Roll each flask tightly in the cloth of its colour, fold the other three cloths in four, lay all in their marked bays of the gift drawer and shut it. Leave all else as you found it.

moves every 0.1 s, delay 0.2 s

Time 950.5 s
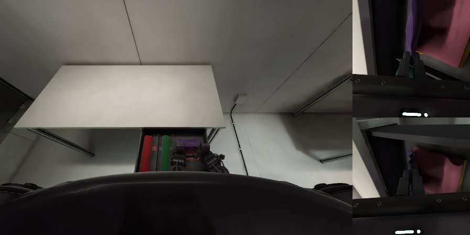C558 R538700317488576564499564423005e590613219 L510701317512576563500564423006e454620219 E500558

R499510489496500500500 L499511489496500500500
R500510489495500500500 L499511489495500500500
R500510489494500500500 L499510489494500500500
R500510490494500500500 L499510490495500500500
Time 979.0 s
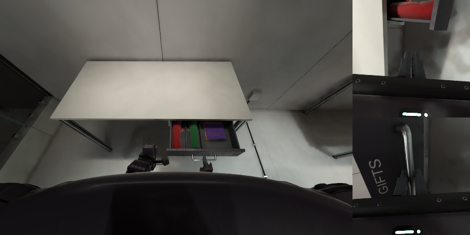C558 R549718305501545589500589455012e571619219 L473663303513576563500564423003e408605205 E500558

R500501522
R500501522
R500501522
R500501522
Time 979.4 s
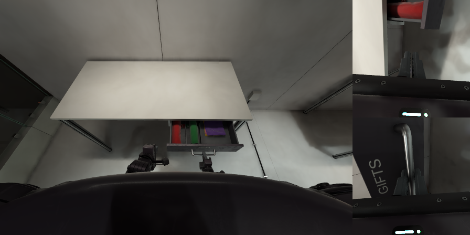C558 R549718314501545589500589455012e570621223 L473663303513576563500564423003e408605205 E500558

R500501522
R500501522
R500501522
R500501522
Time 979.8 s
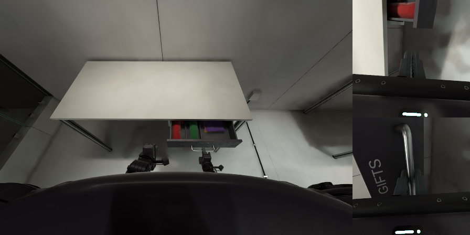C558 R549718322501545589500589455012e569622229 L473663303513576563500564423003e408605205 E500558

R500501522
R500501522
R500501522
R500501521
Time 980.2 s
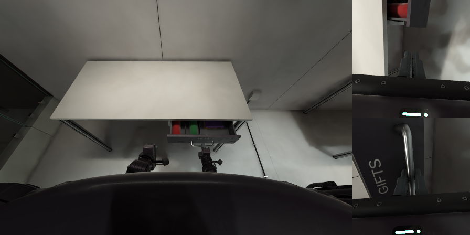C558 R549718330501545589500589455012e568623234 L473663303513576563500564423003e408605205 E500558

R500501521
R500501521
R500501522
R500501522
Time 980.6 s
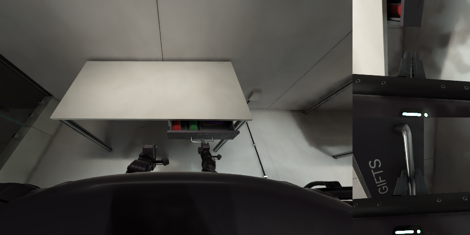C558 R549718338501545589500590455012e566623241 L473663303513576563500564423003e408605205 E500558

R500501521
R500501519
R500501517
R500501515
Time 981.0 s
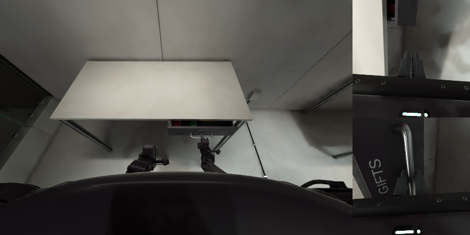C558 R549718347501545590500590455012e563623248 L473663303513576563500564423003e408605205 E500558

R500501513
R500501511
R500501508
R500501506
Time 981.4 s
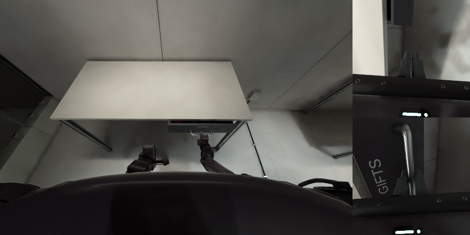C558 R549718352501545590500590455012e561622253 L473663303513576563500564423003e408605205 E500558

R500501505
hold
hold
hold
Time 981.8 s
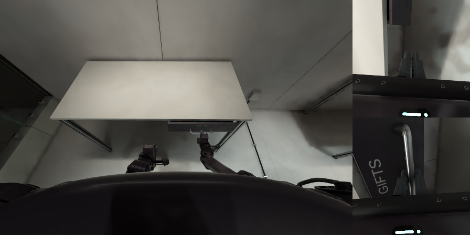C558 R549718354501545590500590455012e560622254 L473663303513576563500564423003e408605205 E500558

R500501503
R500501504
R500501506
R500501507
R500501507
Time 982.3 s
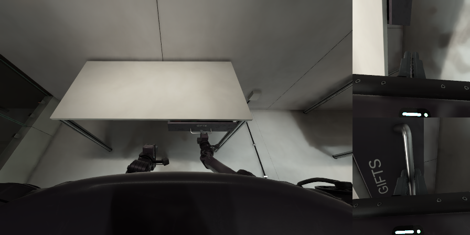C558 R549718354501545590500590455012e559621255 L473663303513576563500564423003e408605205 E500558

R500501507
R500501507
R500501506
R500501506
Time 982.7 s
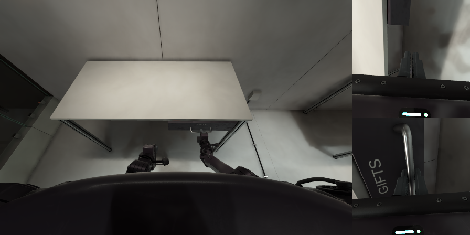C558 R550718357501544590500590456012e558621258 L473663303513576563500564423003e408605205 E500558

R499501506
R499501507
R499501506
R499501506
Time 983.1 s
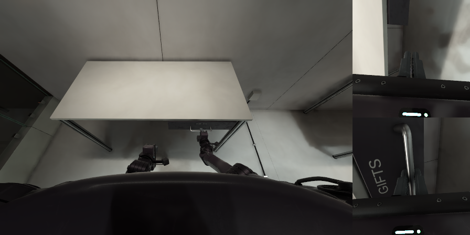C558 R549718359501544590500590456012e556620261 L473663303513576563500564423003e408605205 E500558

R499501506
R500501506
R500501505e494496510
R500501506e494496511
